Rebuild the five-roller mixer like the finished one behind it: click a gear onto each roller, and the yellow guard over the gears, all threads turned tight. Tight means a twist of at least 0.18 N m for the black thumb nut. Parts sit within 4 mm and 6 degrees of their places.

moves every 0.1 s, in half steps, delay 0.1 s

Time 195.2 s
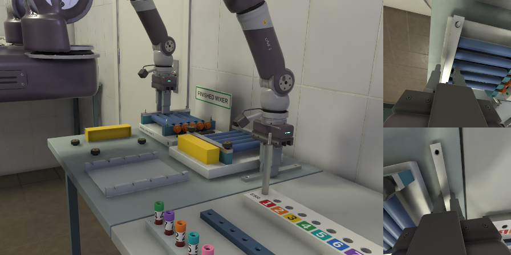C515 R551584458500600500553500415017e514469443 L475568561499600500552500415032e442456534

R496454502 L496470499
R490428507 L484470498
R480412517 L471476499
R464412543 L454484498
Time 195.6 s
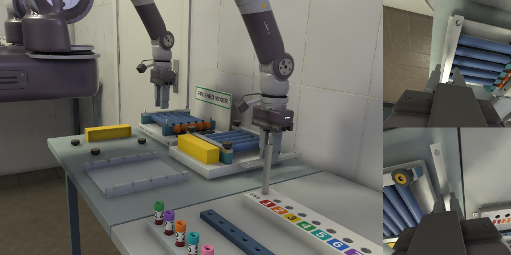C515 R549570460500600500553500415017e510456443 L472562560499600500552500415032e439451533

R447424565 L444494498500500500500
R432446582 L456500500
R420470595 L473502500
R419482599 L486502499
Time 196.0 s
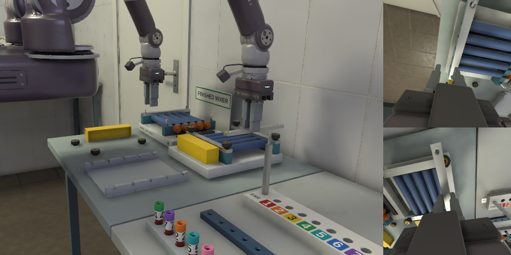C515 R535558477500600499553499415017e500446453 L463562560499600500552500415032e434448533

R418486598
R416488600
R416488600
R419488597
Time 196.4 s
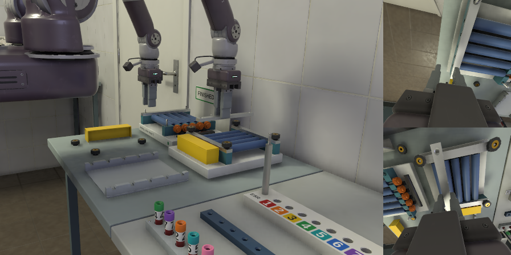C515 R518556499500600499553499415017e488445465 L463562560499600500552500415032e434448533

R419486599
R422488596
R429494587
R443508567
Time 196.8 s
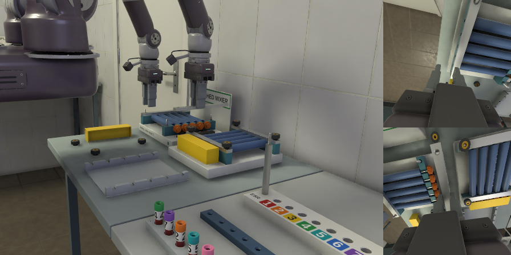C515 R502554519500600499553499415017e477448475 L463562560499600500552500415032e434448533

R461524546
R479536525
R491536508
R496522499
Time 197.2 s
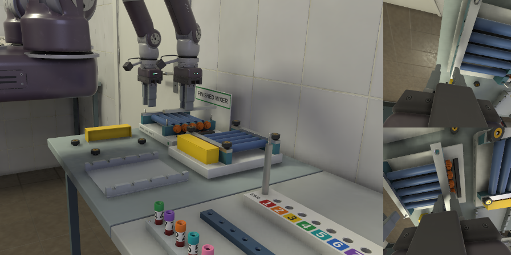C515 R496559526499600499553500415017e474454480 L463562560499600500552500415032e434448533

R498504499
hold
hold
hold
hold
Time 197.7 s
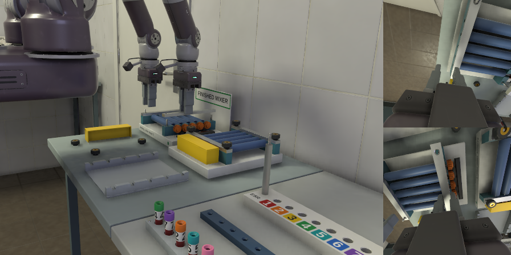C515 R496561526499600500553500415017e474456481 L463562560499600500552500415032e434448533

R501498496
R500498493 L501496496
hold
R500498497
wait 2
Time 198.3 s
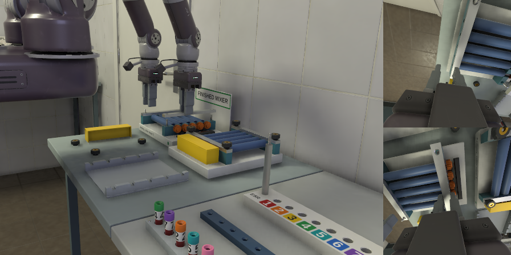C515 R496561526499600500553500415017e475456480 L463562560499600500552500415032e434448533

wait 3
R500498497
R500502497
R500506497
R500508497
R500508497
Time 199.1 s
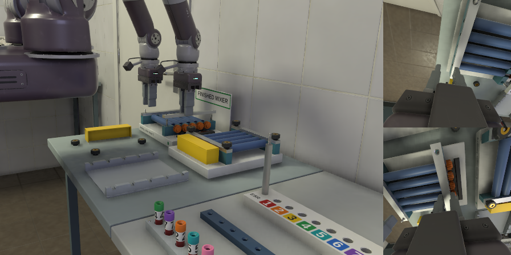C515 R497563526499600500553500415017e475457481 L463562560499600500552500415032e434448533

R500508497
R500508497
R498508496
R498510496
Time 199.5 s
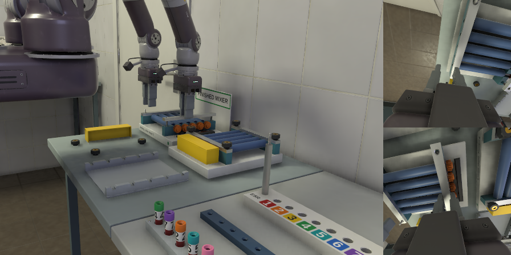C515 R497565526499600500553500415017e475459481 L463562560499600500552500415032e434448533

R500510497
R500508497
R498508499503500500500
R498508499
